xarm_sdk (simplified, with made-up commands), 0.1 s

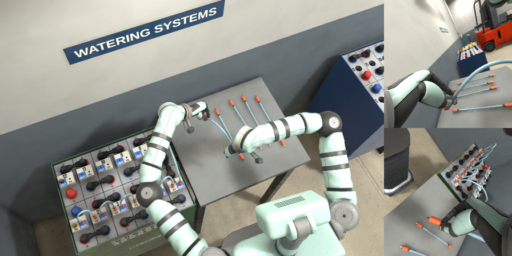R 431 -29 1081, 19 -53 -83, 16 85 -50, 0, tips 14 33 104, 14 49 106, 6 38 52. L 604 30 1096, -17 -39 -91, -50 83 -26, 0, tips 11 -30 105, 14 -46 106, 6 -38 52. Base. Camera -9 355 2394, 41 -17 -90, -36 -93 2
right.set_servo_cartesian([430.6, -29.2, 1080.9, -148.7, 14.3, 177.6])
right.set_gripper_position(0)
right.move_thumb(13.7, 32.6, 104.3)
right.move_index(14.1, 49.0, 105.6)
right.move_middle(5.5, 38.3, 52.2)
left.set_servo_cartesian([604.4, 29.5, 1096.0, -164.0, -19.6, -154.3])
left.set_gripper_position(0)
left.move_thumb(11.5, -29.9, 105.4)
left.move_index(13.7, -45.7, 106.2)
left.move_middle(5.7, -37.7, 52.1)
base.move(0.0, 0.0, 0.0)

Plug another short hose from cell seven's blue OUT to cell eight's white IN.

right.set_servo_cartesian([430.8, -28.7, 1080.9, -148.8, 14.3, 177.5])
right.move_thumb(15.3, 55.3, 94.0)
right.move_index(17.4, 26.2, 94.5)
right.move_middle(5.5, 38.3, 52.3)
left.set_servo_cartesian([604.4, 29.9, 1095.9, -164.0, -19.6, -154.3])
left.move_thumb(15.7, -57.0, 93.4)
left.move_index(18.7, -19.5, 93.1)
left.move_middle(5.7, -37.7, 52.0)
base.move(-1.8, 62.5, -1.2)
